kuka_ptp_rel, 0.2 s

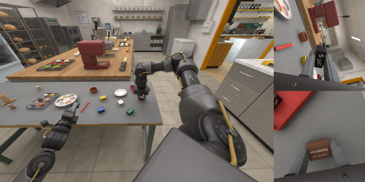R joints 111 60 -127 97 -72 -7 3, 511 -538 873, 13 -22 -97, -85 -53 0, 44. L joints 46 10 -63 92 10 -28 -80, 670 -95 978, 78 -63 0, -32 -39 87, 19. Torso joints 679. Camera 112 -63 1391, 56 -58 -59, -72 -69 0

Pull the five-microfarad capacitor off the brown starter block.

R: PTP_REL {A1 -0.66, A2 -0.12, A3 -0.04, A4 -0.39, A5 0.56, A6 -0.19, A7 -0.17}
R: GRIP(34.4)
L: PTP_REL {A1 0.04, A2 -0.04, A3 0.02, A4 -0.24, A5 -0.09, A6 0.14, A7 0.10}
L: GRIP(0.0)
